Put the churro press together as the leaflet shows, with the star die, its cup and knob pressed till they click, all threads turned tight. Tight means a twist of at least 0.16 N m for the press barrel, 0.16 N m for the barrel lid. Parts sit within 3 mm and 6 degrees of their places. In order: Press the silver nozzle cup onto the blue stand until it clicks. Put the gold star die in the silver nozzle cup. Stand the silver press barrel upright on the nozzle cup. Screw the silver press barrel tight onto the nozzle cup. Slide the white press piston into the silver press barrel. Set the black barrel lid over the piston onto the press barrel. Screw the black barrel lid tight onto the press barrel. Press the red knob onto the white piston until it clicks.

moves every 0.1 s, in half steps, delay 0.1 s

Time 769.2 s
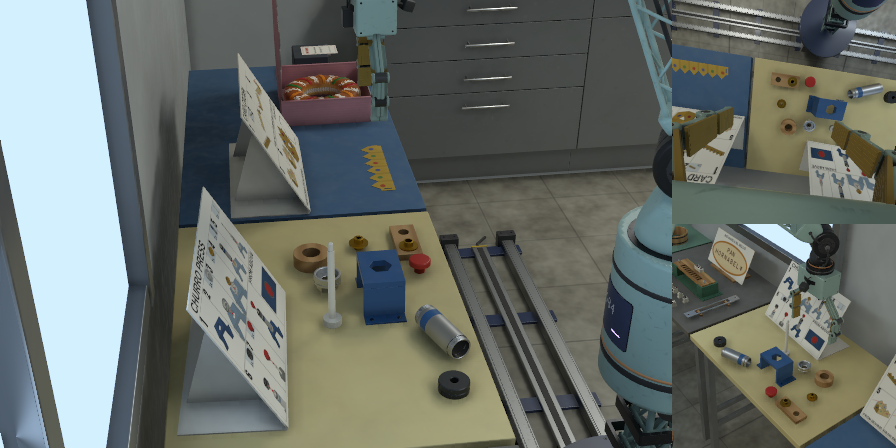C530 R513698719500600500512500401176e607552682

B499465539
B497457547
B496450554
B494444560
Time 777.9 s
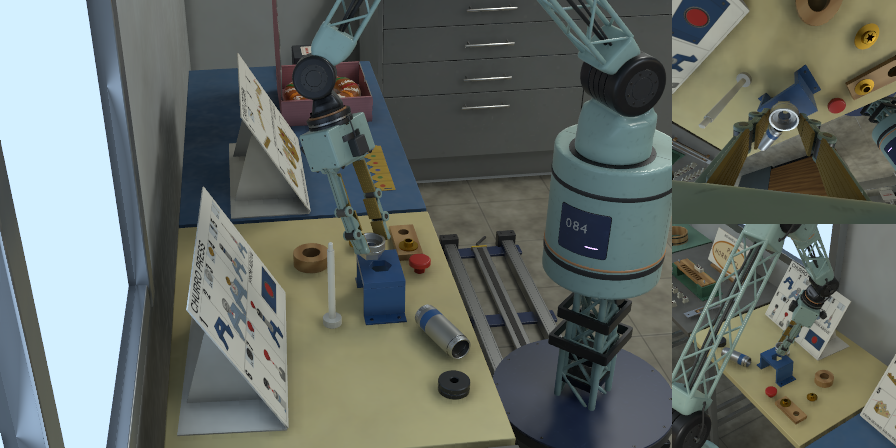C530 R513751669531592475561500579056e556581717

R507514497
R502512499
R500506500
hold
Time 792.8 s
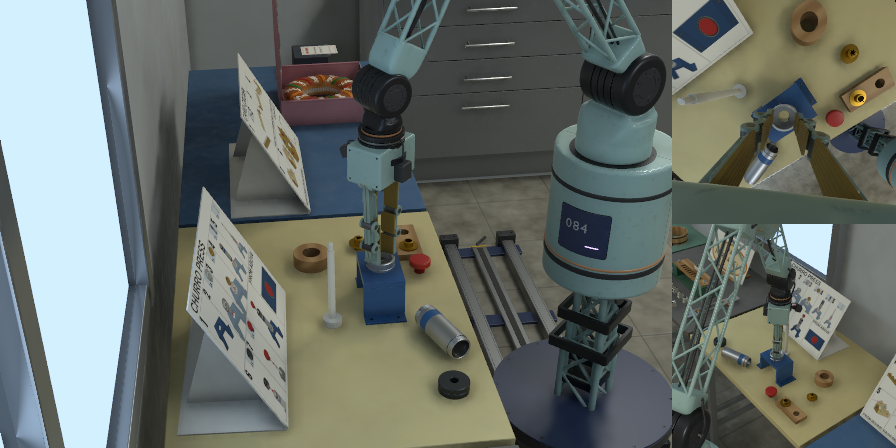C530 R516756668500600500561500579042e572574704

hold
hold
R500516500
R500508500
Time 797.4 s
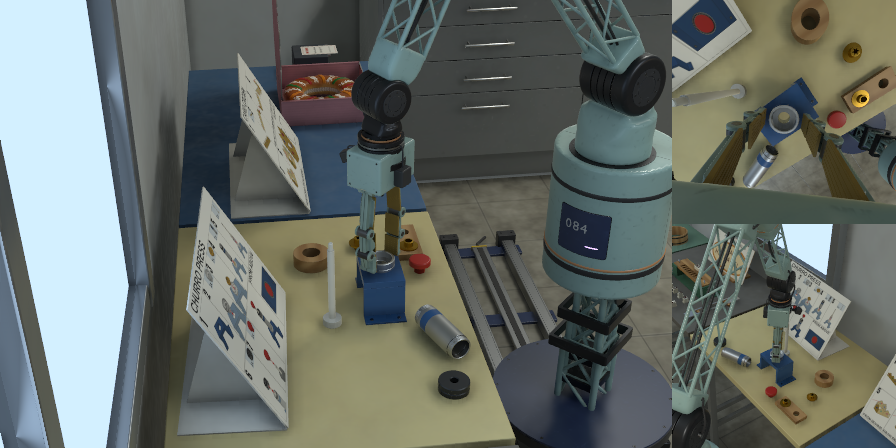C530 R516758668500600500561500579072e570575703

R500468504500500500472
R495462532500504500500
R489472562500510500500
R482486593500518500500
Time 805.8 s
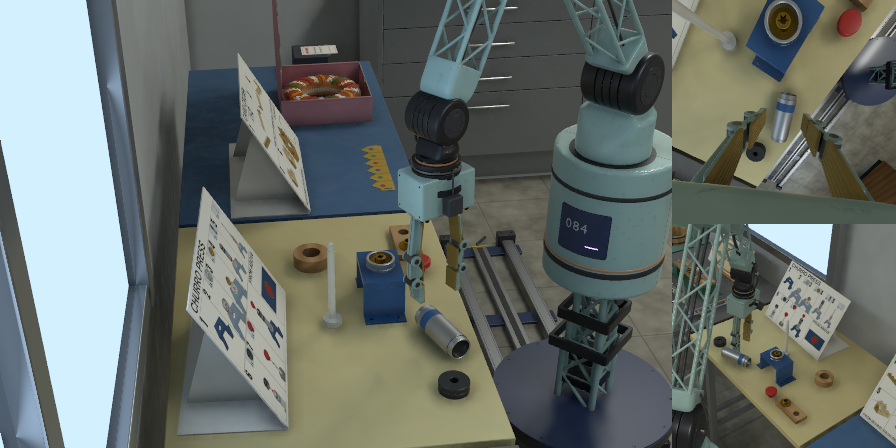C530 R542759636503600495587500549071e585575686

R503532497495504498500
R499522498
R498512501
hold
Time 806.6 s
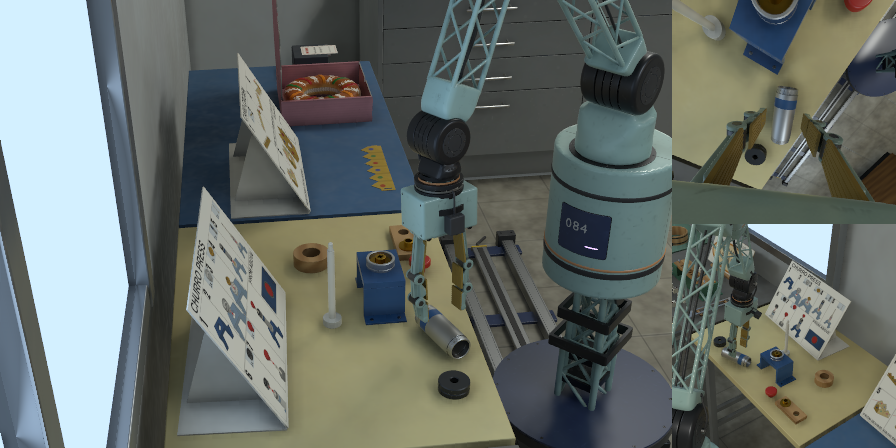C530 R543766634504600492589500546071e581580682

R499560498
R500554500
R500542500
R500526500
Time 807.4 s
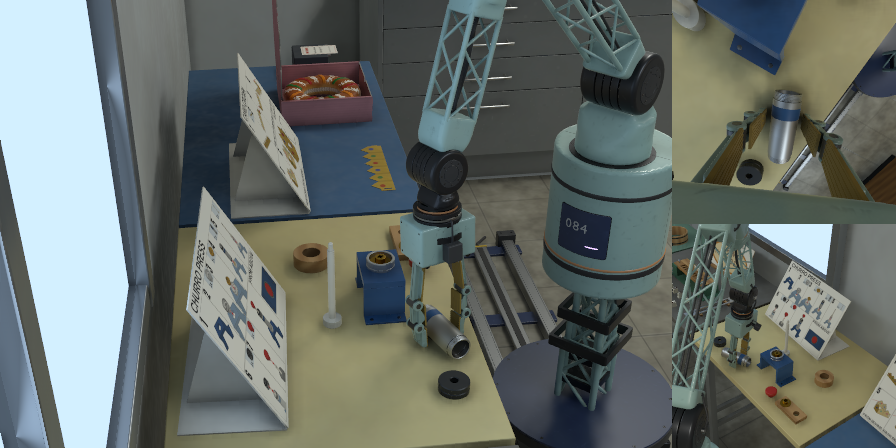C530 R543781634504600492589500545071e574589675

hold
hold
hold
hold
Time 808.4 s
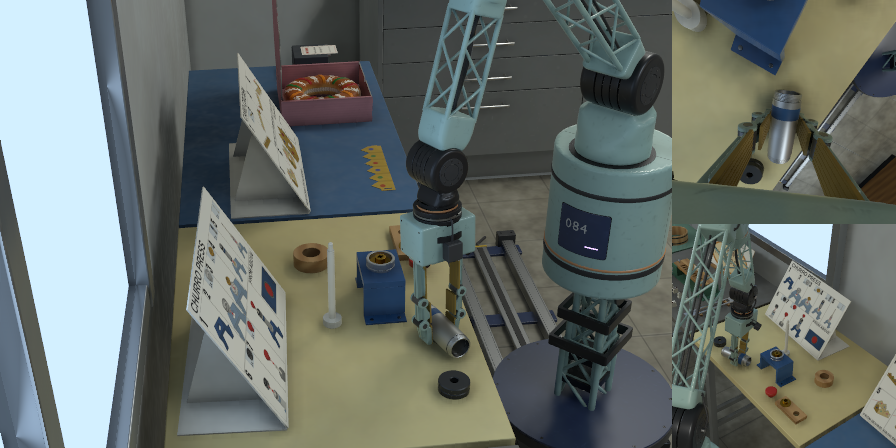C530 R543779634504600492589500545047e574589676

R501458502514498510500
R499456503518498514500
R497454503522496517500
R496448506527496522500
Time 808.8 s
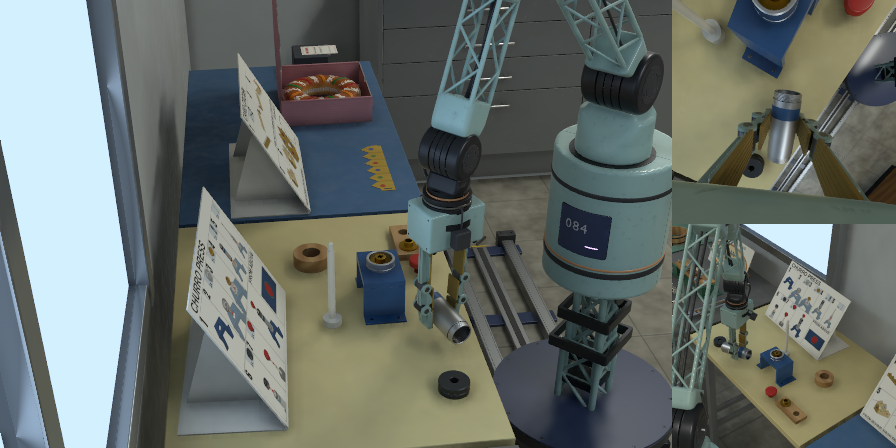C530 R543769635495600504588502547047e584582676

R492440507535496525500
R486428514544494532500
R480424520551492538500
R475422529556492541500
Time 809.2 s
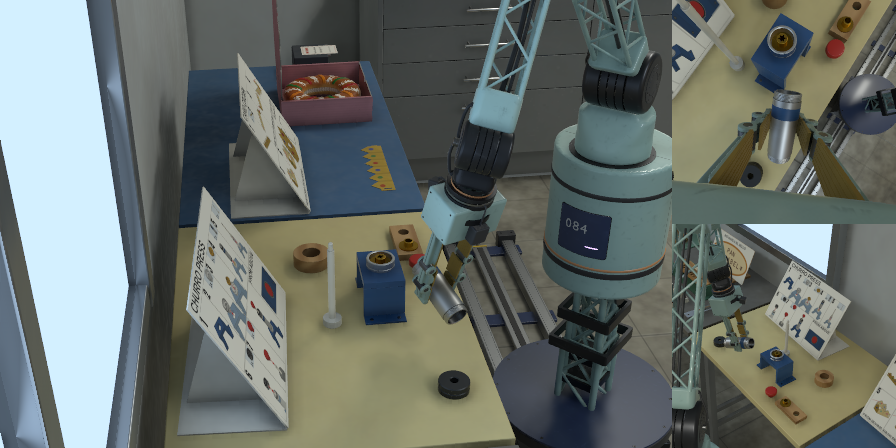C530 R541757637479594526586505551047e594579672

R467426538561492543500
R457436551564494544500
R449444558566494545500
R442462567568494545500
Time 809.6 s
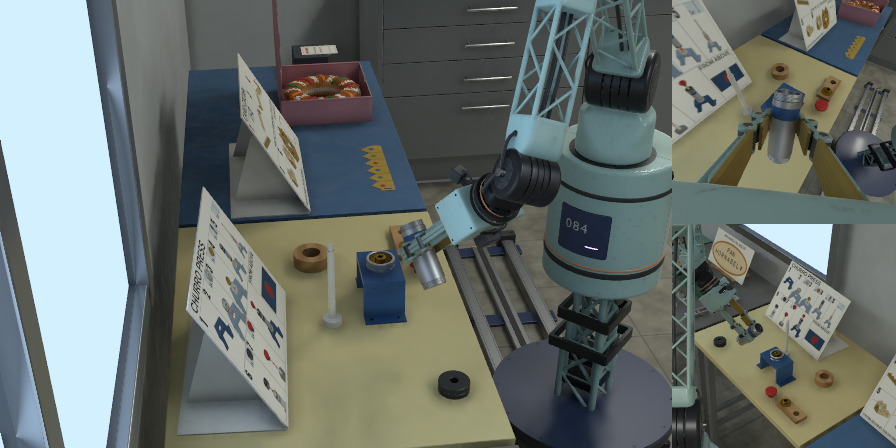C530 R533742647454567558581506558047e602585659

R440476572568496543500
R443490571560496539500
R451500562548496531500
R465508543534496521500
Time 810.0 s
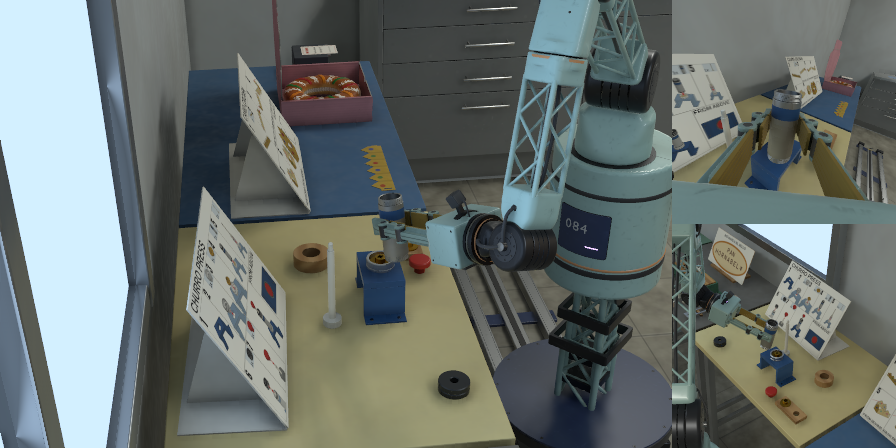C530 R521737662440524576579502561047e595606642

R480516527522498513500
R493516511
R497514503
R501508502500500500500
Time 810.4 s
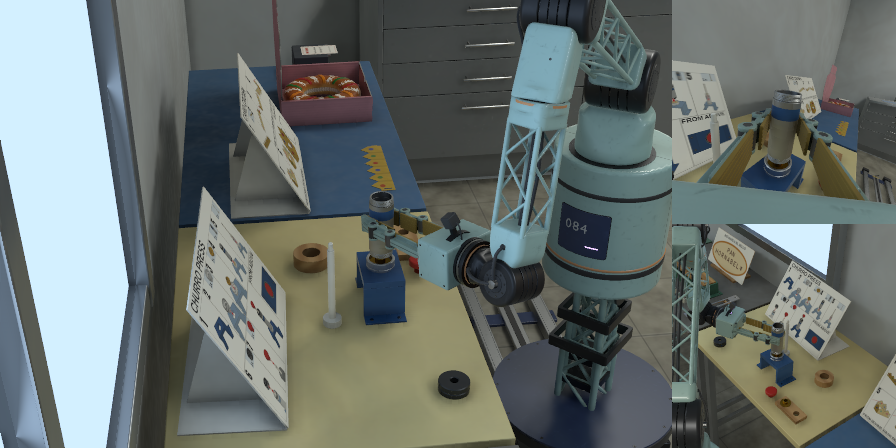C530 R517740667438509578578500563047e588621635

hold
hold
hold
R500504500
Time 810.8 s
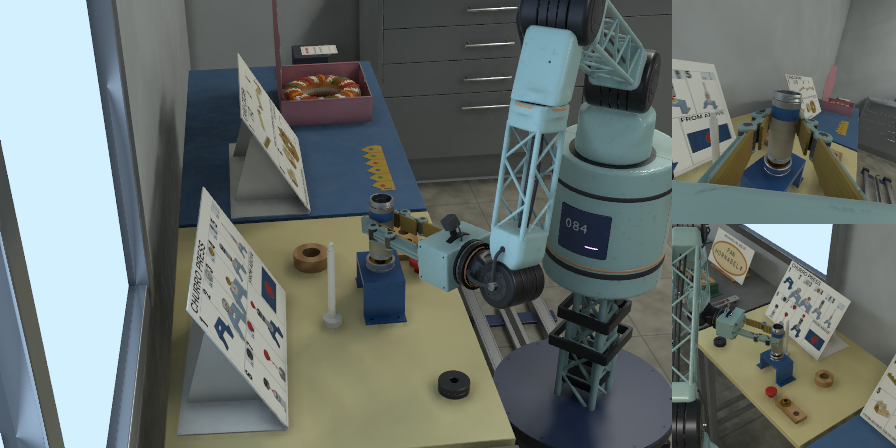C530 R517741667438509578578500563047e588622634

R498510501
R498510501
R500510500
R502508499
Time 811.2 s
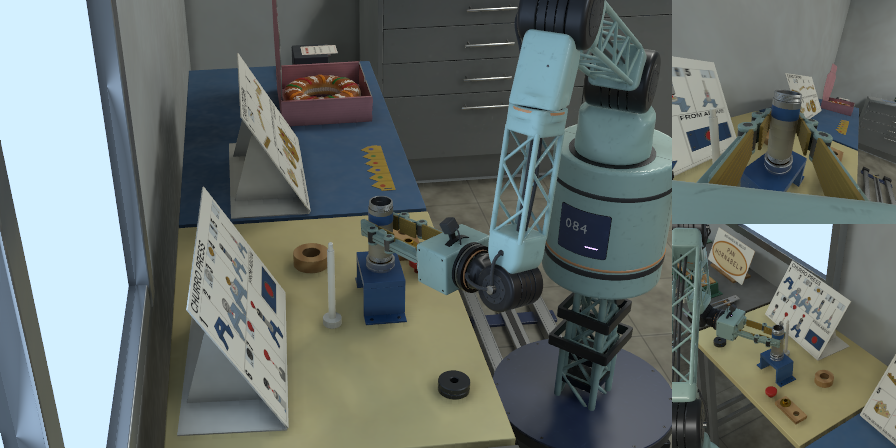C530 R517743667438509578578500562047e587623634

R500508500
hold
hold
R500504500499500498514
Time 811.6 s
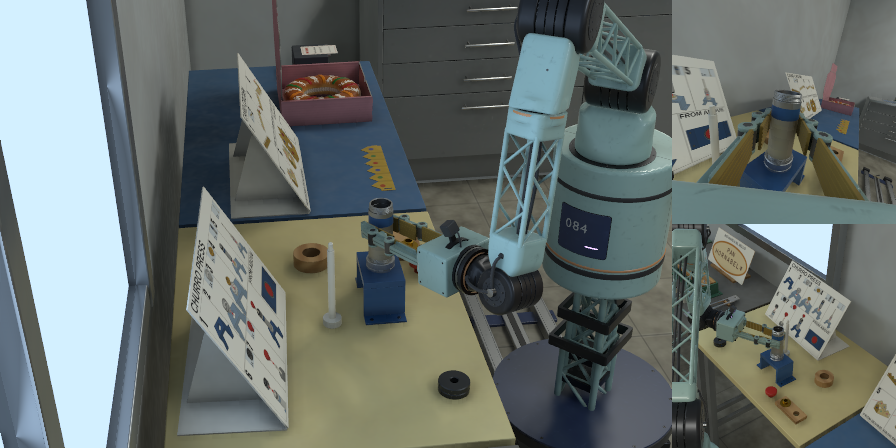C530 R517744667438508578578500563047e587624633

hold
hold
hold
hold
R500500500500500500500
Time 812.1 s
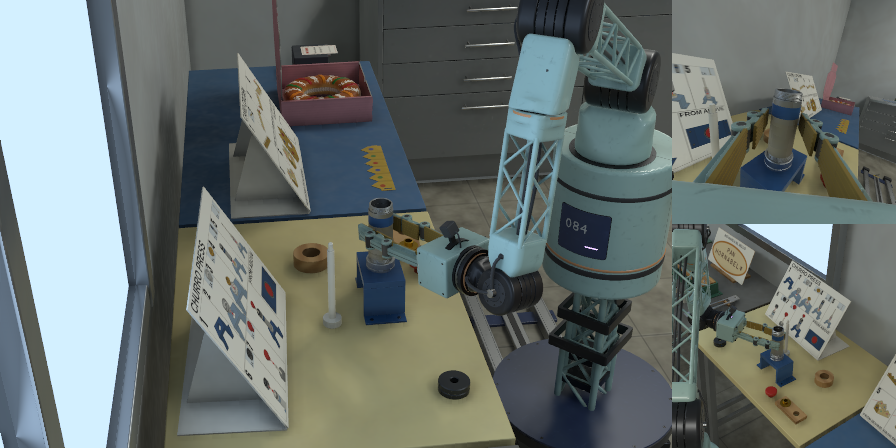C530 R517744667438509578578500563061e587624633

hold
R502498499494494496500
R504494500488488490500
R505488502480478482500
R503490501476472475500
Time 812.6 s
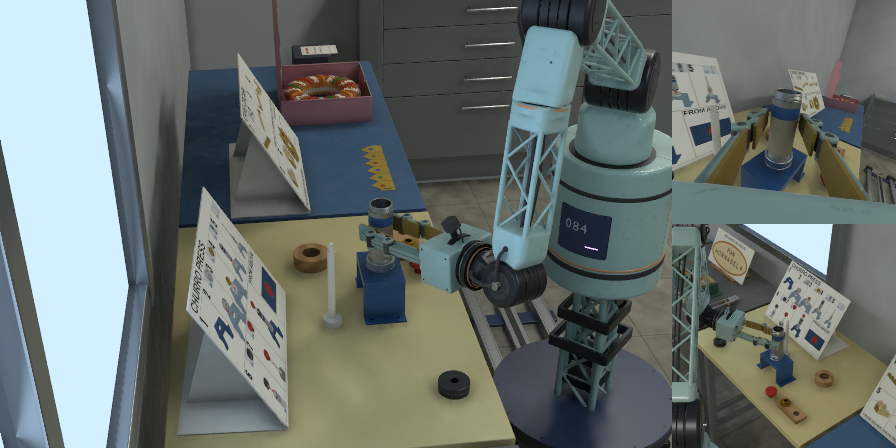C530 R517744667433516573574500567061e591615638

R506486504473470469500
R505488502472470466500
R504488505474472465500
R503488503477472462500
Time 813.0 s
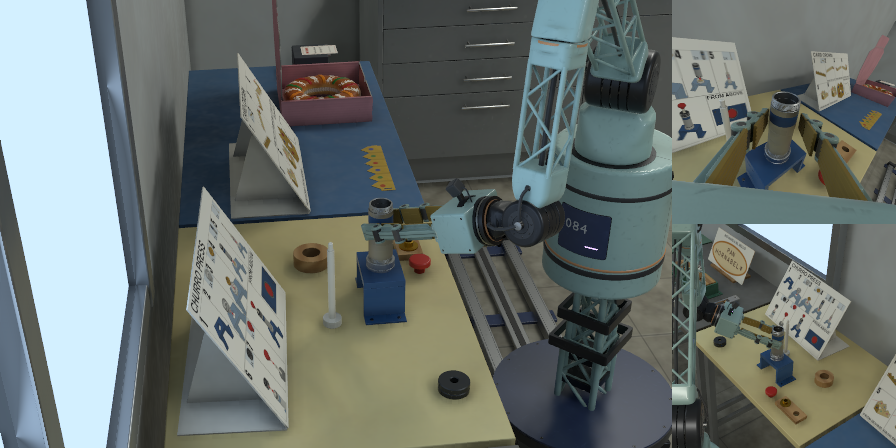C530 R518742668425538554559499581061e597596650

R501488504479470461500
R502488506480468458500
R500488504481466456500
R497488503483468455500
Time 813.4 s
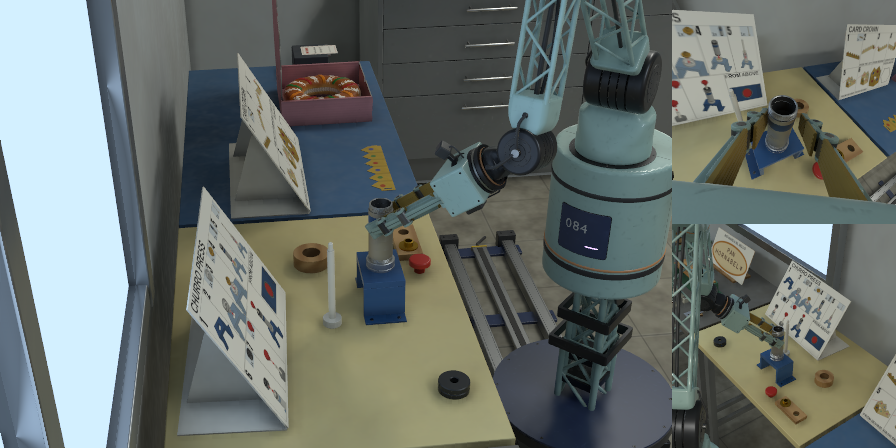C530 R519739668429563531538498592061e600574675

R497488503486470458500
R496492501488474464500
R496492501492478469500
R496494500494482474500
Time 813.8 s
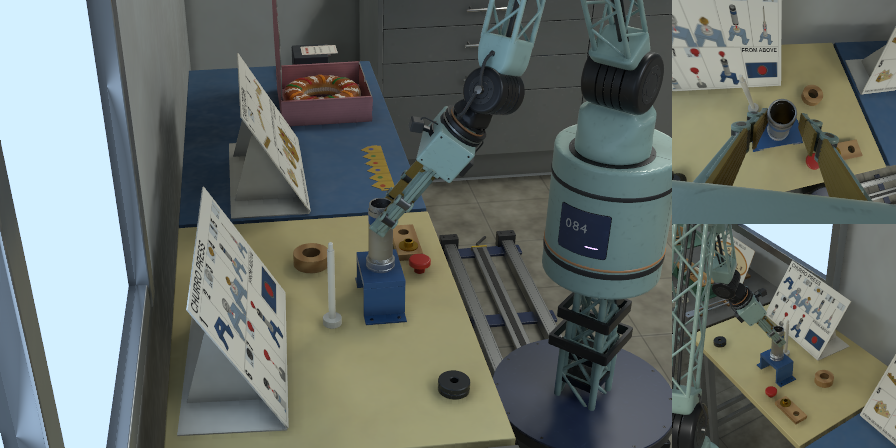C530 R519737669446583510517498599061e601562699

R494496500496484478500
R496498501497486482500
R496498500498488484500
R496496500499490485500
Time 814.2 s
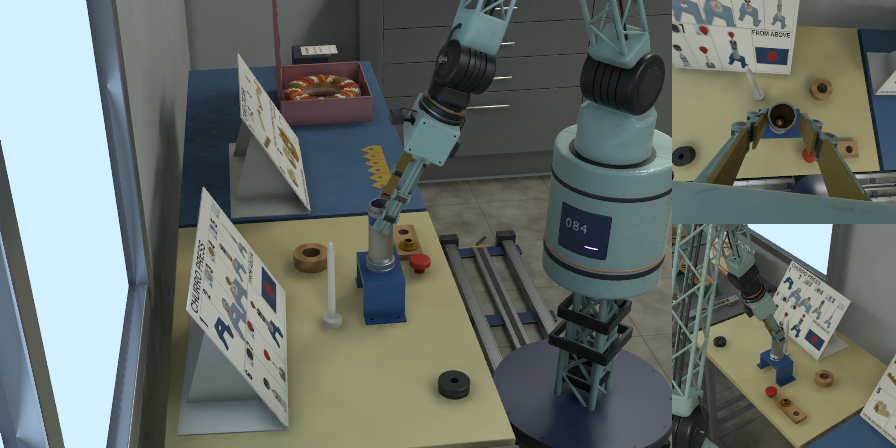C530 R518736669459591503504499600061e599559708

R496498500499490485500
R497498499499490485500
R499498498499488485500
R497498499500486483500
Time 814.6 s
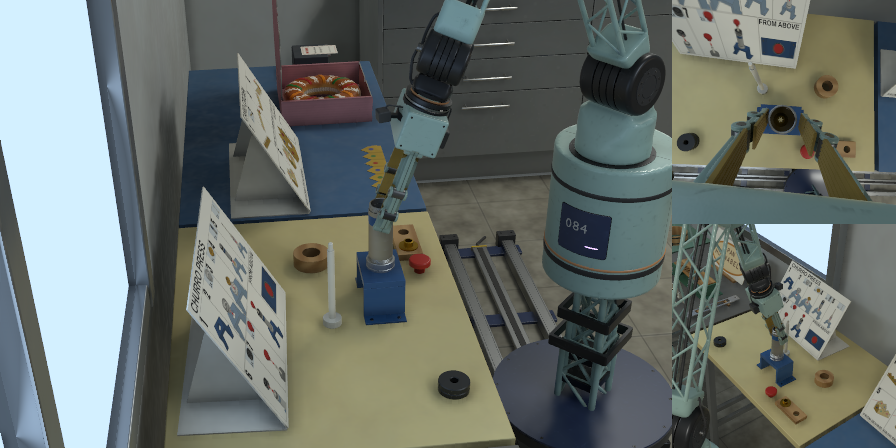C530 R517736669469595500496499600061e597559712

R497500499501486480500
R497500499503484480500
R497498499503482480500
R497498497502482478500
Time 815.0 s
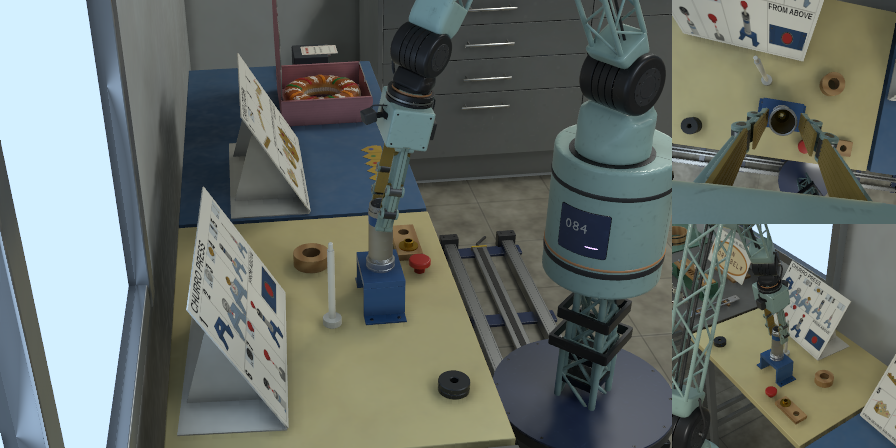C530 R517735669482598498486499599061e592560713

R497500497503484480500
R497500497504486481500
R499500498503490486500
R497500499501494491500
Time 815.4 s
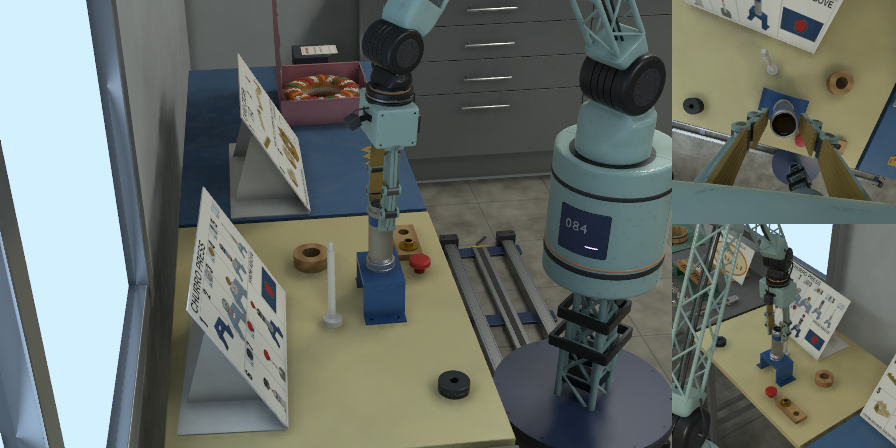C530 R516735668496600499474500596061e586563712

hold
hold
R500500500500500500500
hold
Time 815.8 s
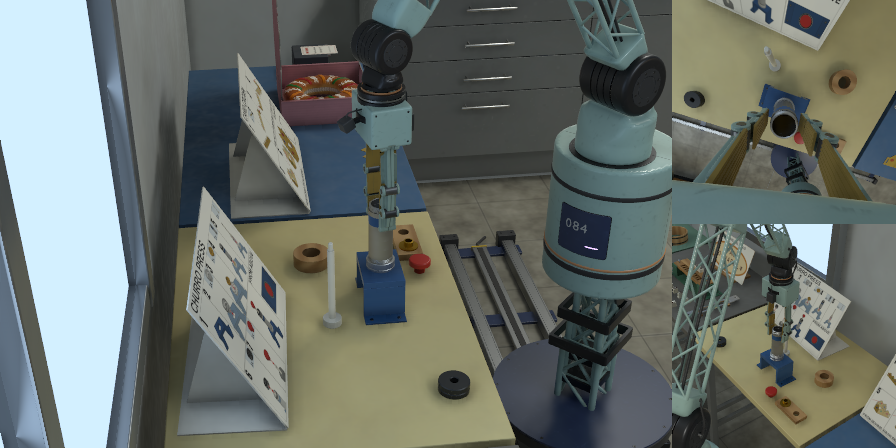C530 R516735668500600500471500596061e584564712

hold
R500500500500500500477
hold
hold
hold
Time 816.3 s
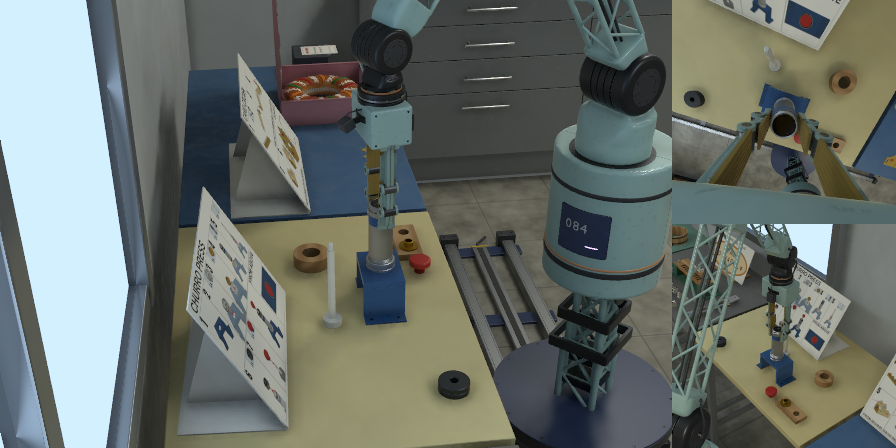C530 R516734668500600500471500596048e584564712

hold
hold
R500502500500514500500
R500502500500544500500
R500502500500568500500
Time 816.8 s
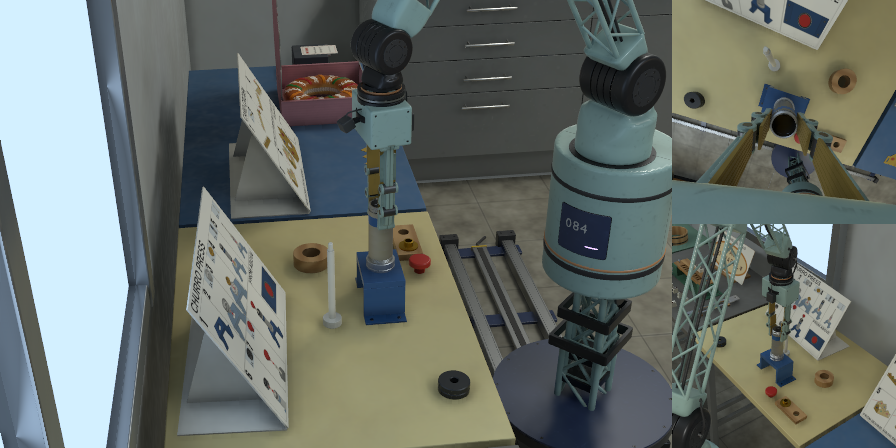C530 R516734668500600500475500597048e584564712

R500502500500578500500
R500502500500582500500
R500502500502584499500
R500502500502582499500
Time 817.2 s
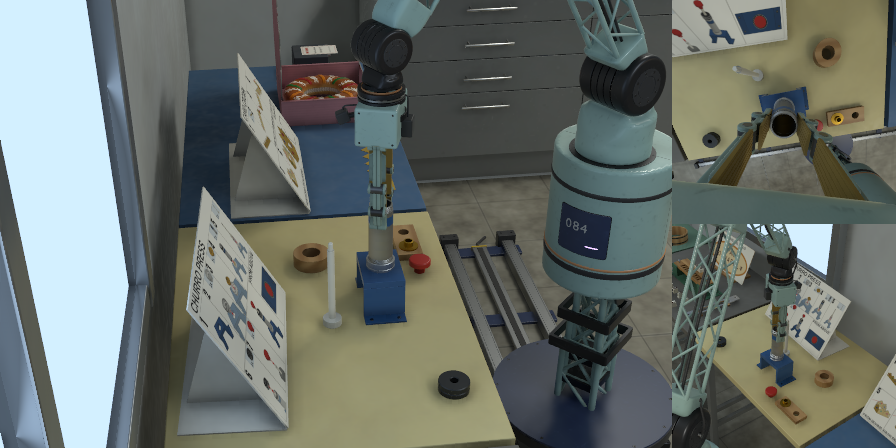C530 R516735668500600500530500595048e584564712

R500502500500582500500
R500502500500582500500
R500502500502582499500
R500502500500580500500
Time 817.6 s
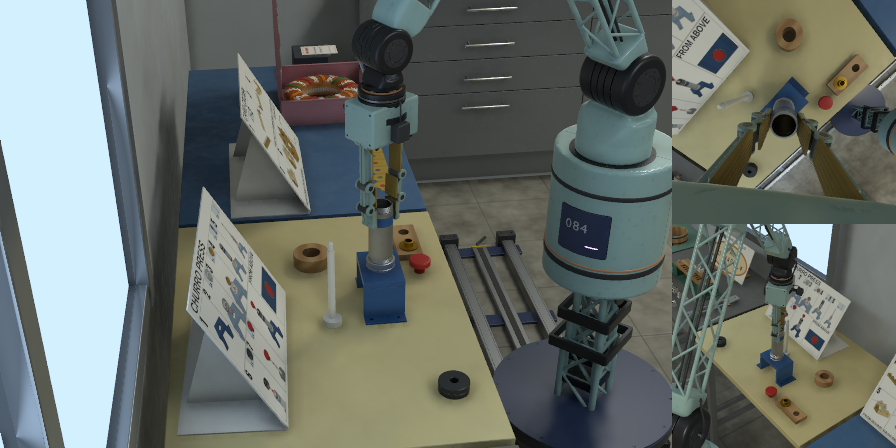C530 R516735668500600500580500560048e584564712

R500502500500582500500
R500502500500582500500
R500502500500582500500
R500502500500582500500
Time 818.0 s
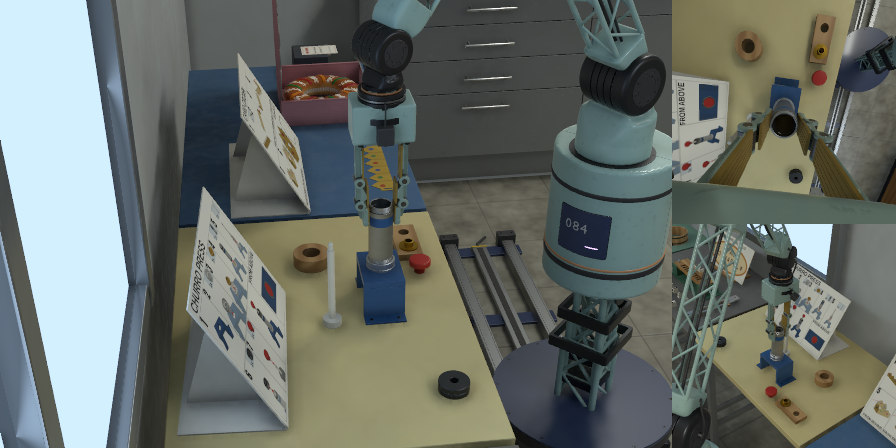C530 R516735668500600500600500502048e584564712

R500502500500582500500
R500502500500582500500
R498502501500582500500
R500502500500582500500
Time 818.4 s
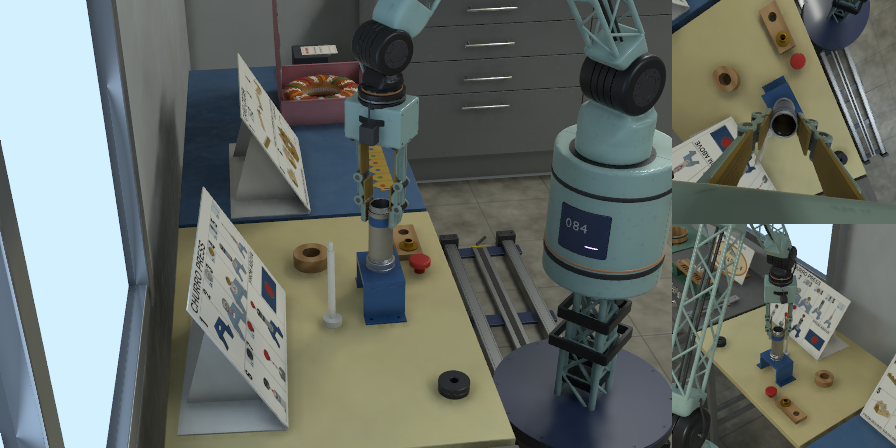C530 R516735668500600500582500443048e584564712

R500502500500582500500
R500502500500582500500
R500502500500582500500
R500502500500582500500
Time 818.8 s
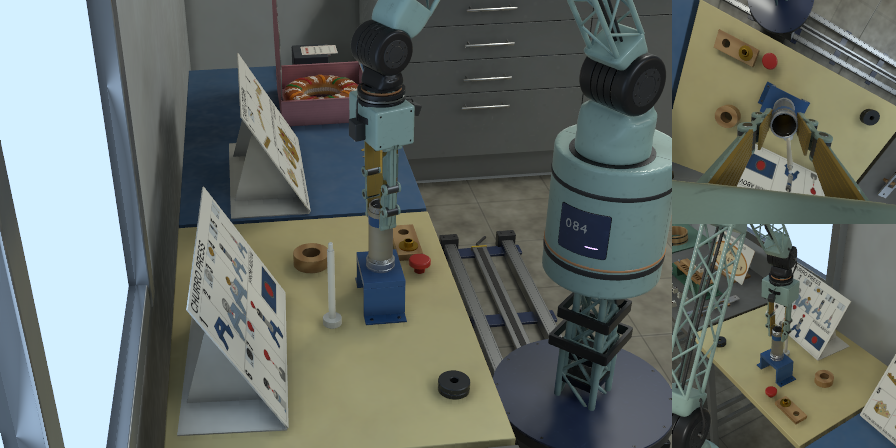C530 R516735668500600500533500406048e584564712

R500502500500582500500
R500502500500580500500
R500502500500582500500
R500502500500582500500
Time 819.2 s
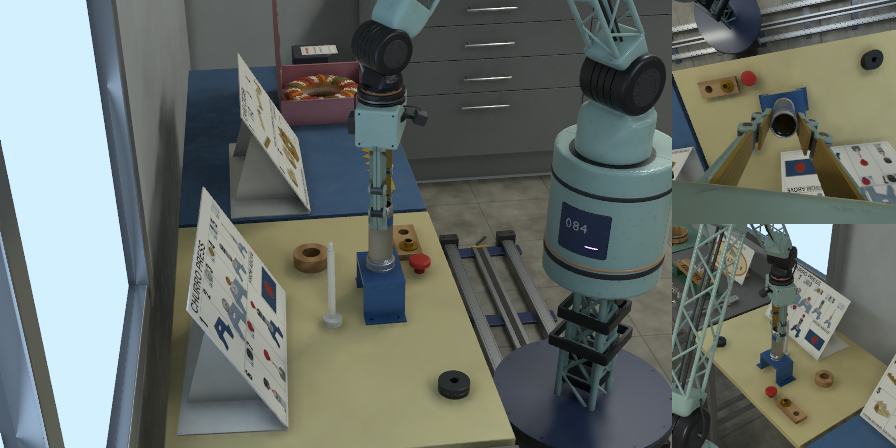C530 R516735668500600500472500404048e584564712

R500502500500582500500
R500502500500582500500
R500502500500582500500
R500502500500582500500
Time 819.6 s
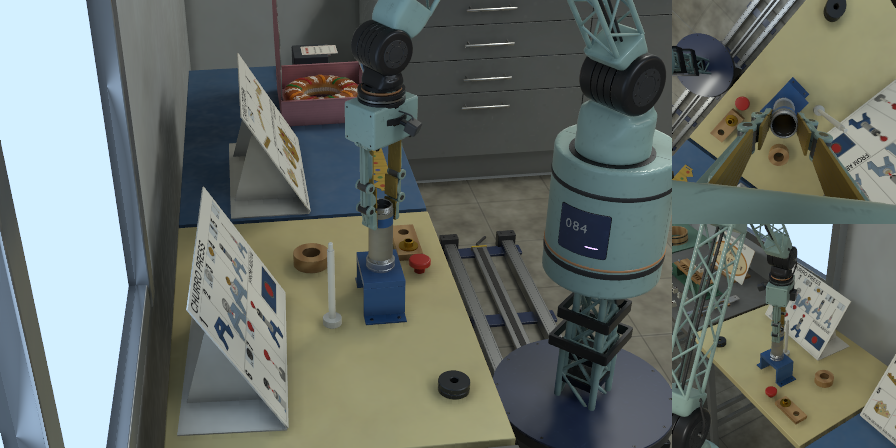C530 R516735668500600500416500445048e584564712

R500502500500582500500
R500502500500582500500
R500502500500580500500
R500502500500582500500
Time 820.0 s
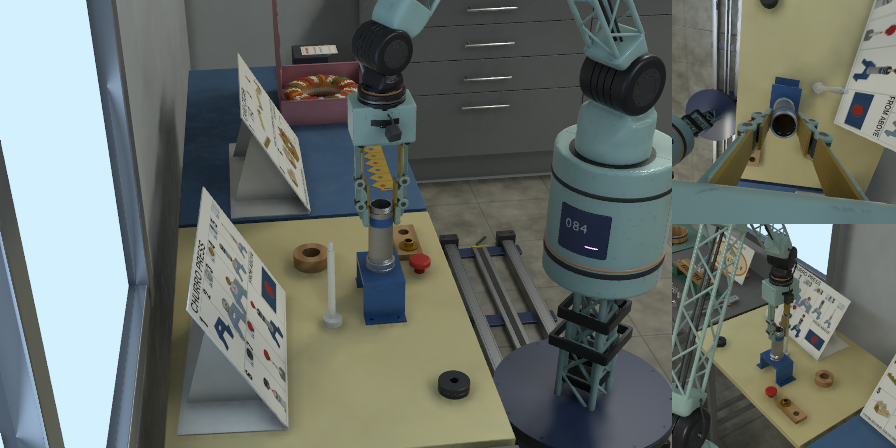C530 R516735668500600500400500496048e584564712

R500502500500582500500
R500502500500582500500
R500502500500580500510
R500502500500558500508
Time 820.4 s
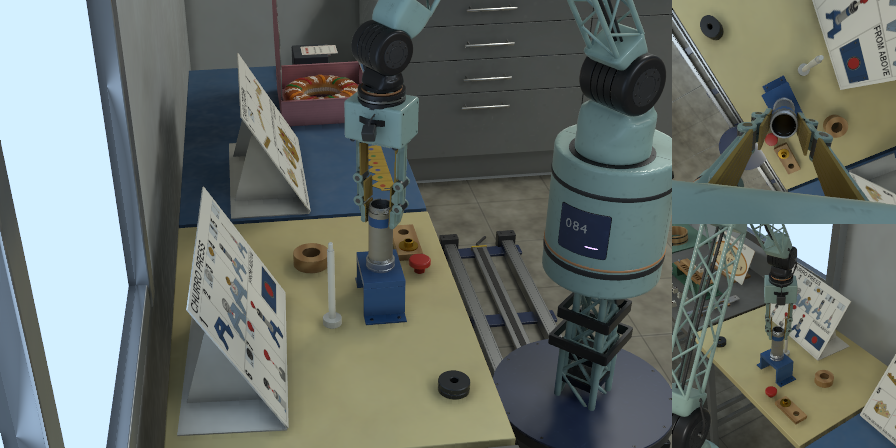C530 R516735668500600500416500555048e584564712

R500502500500524500500
hold
hold
R500498500500474500500
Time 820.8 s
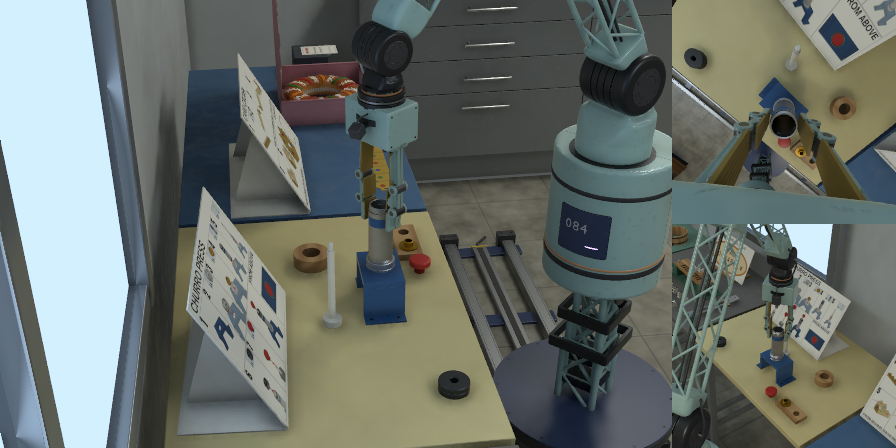C530 R516735668500600500434500575056e584564712

R500500500500442500500
R500500500500424500500
R500500500500420500500
R500500500500420500500
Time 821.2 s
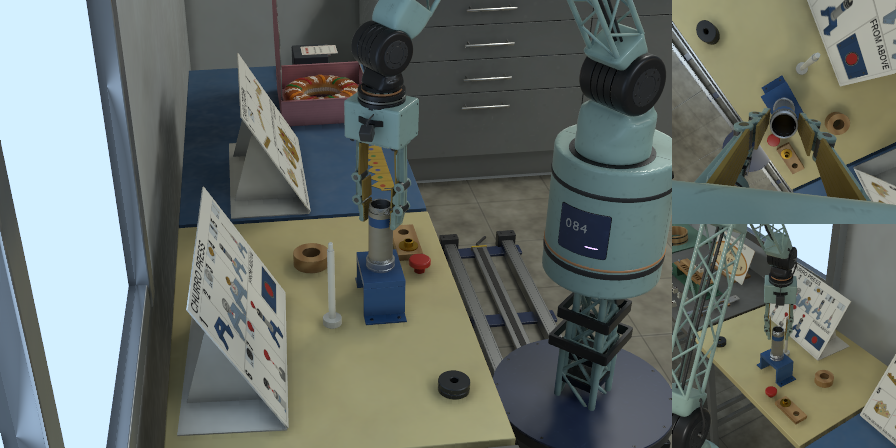C530 R516735668500600500412500547056e584564712

R500500500500420500500
R500500500500420500500
R500500500500418500500
R500500500500420500500
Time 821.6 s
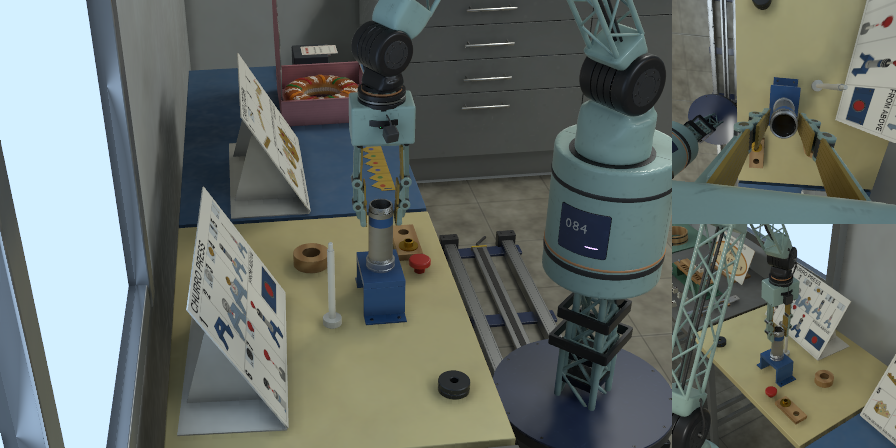C530 R516735668500600500401500487056e584564712

R500500500500420500500
R500500500500420500500
R500500500500420500500
R500500500500420500500
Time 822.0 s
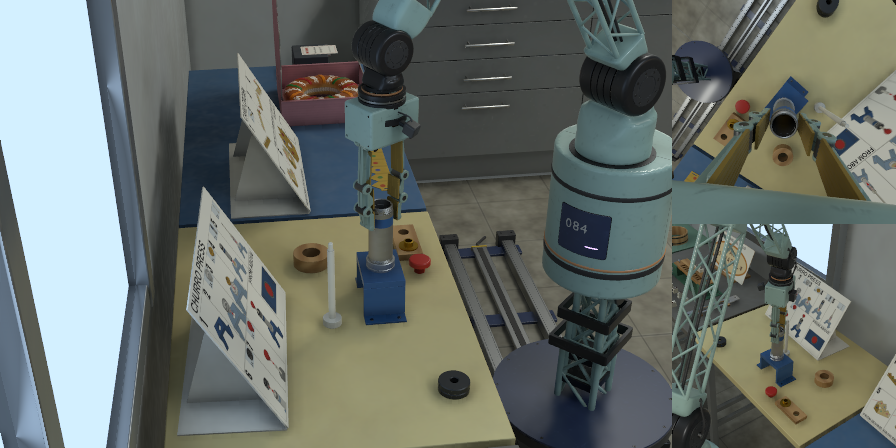C530 R516735668500600500426500433056e584564712

R500500500500420500500
R500500500500420500500
R500500500502420499500
R500500500502420499500
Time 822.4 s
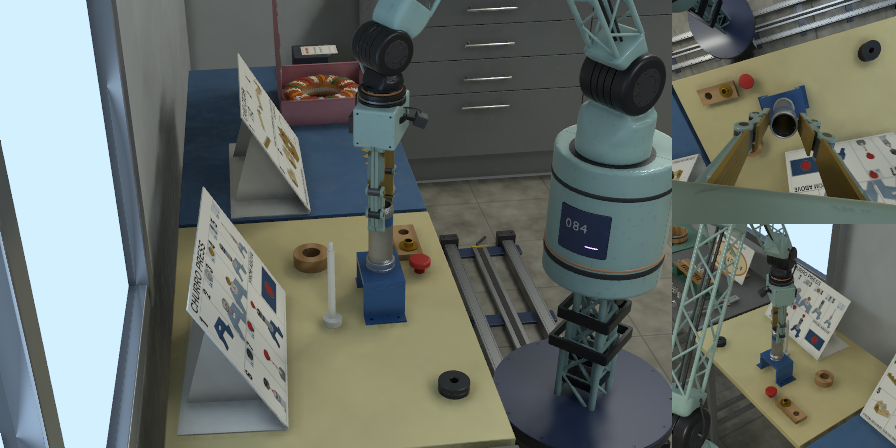C530 R516735668500600500478500402056e584564712

R500500500500418500500
R498500501500418500500
R500500500500420500500
R499500498500420500500
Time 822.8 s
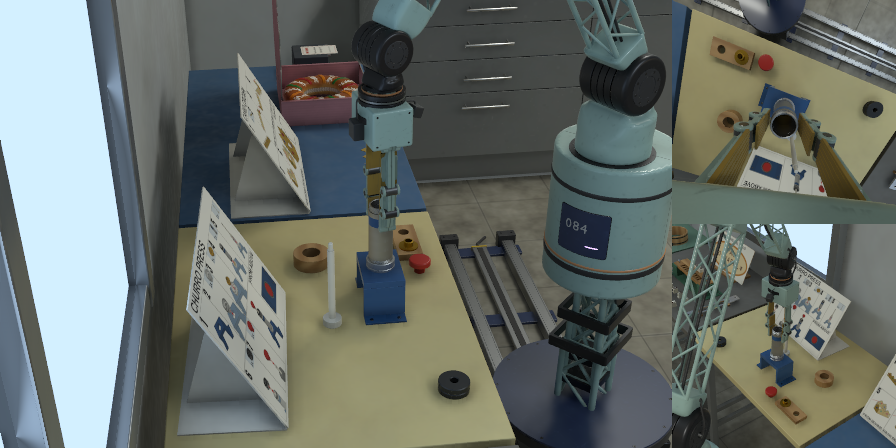C530 R516735668500600500539500408056e584564712

R500500500500420500500
R500500500500420500500
R500500500500420500500
R500500500500422500500
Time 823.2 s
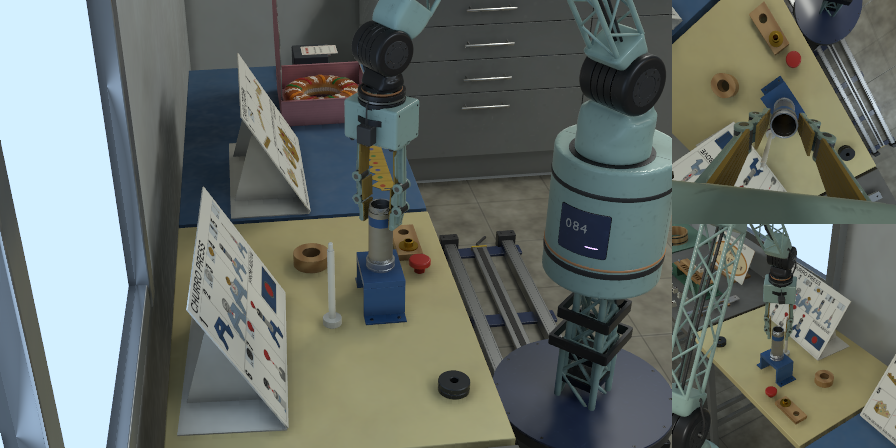C530 R516735668500600500585500447056e584564712

R500500500500422500500
R500500500500420500500
R500500500500418500500
R500500500500420500500
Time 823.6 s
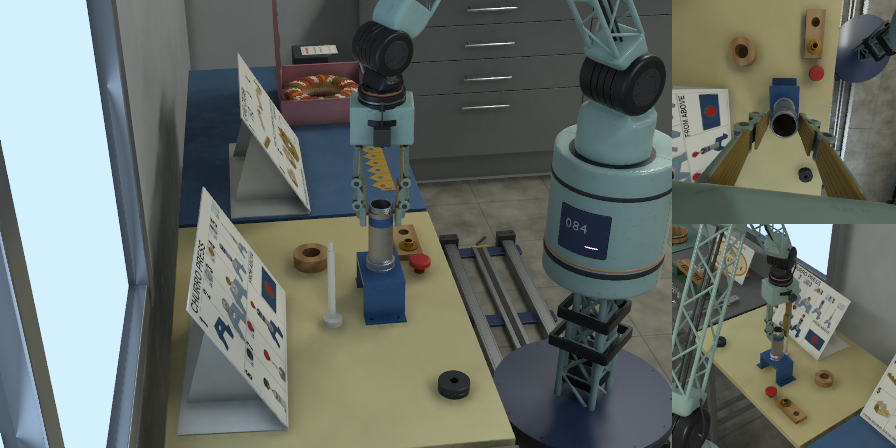C530 R516735668500600500600500505056e584564712

R500500500500420500500
R501500502500420500500
R500500500500420500500
R500500500500420500500
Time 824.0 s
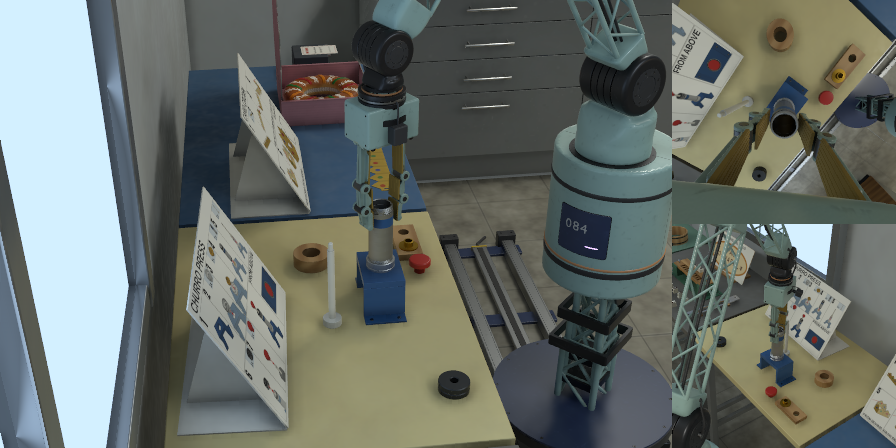C530 R516735668500600500579500561056e584564712

R500500500500420500500
R500500500500420500500
R500500500500420500500
R500500500500420500500
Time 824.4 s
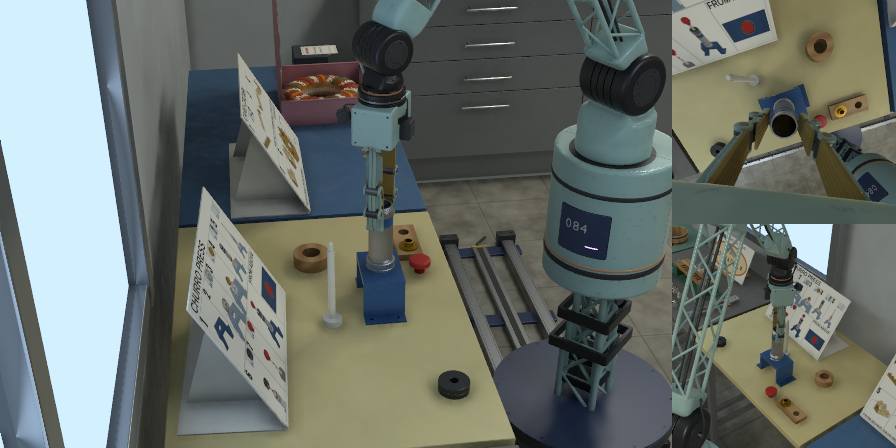C530 R516735668500600500529500596056e584564712

R500500500500420500500
R500500500500420500500
R500500500500444500500
R500500500500476500500
